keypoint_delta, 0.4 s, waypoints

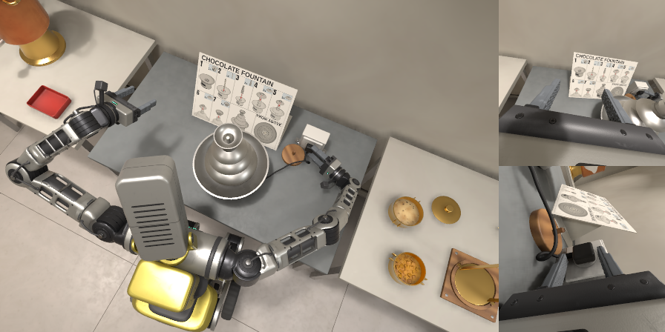R 278 1194 521, -68 0 73, 2 -100 2, 56. L -330 843 555, 48 47 74, 84 0 -55, 78. Base. Camera 1263, 1 93 36, 100 -1 0

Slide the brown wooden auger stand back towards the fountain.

R505489479506502503506512507 L500500500 B500500500
